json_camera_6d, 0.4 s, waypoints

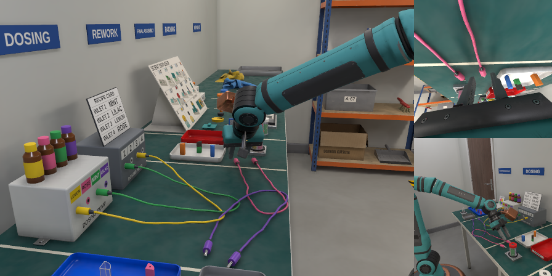R 95 49 1092, -7 58 81, -99 4 -12, 33. Camera 422, -1 -95 -31
{"arm": {"position": [0.095, 0.049, 1.092], "rotation": [0.103, 0.812, -0.574, -0.992, 0.044, -0.115], "gripper": 0.033}}

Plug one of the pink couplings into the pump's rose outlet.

{"arm": {"position": [0.093, 0.069, 1.107], "rotation": [0.098, 0.812, -0.575, -0.993, 0.043, -0.108], "gripper": 0.034}}
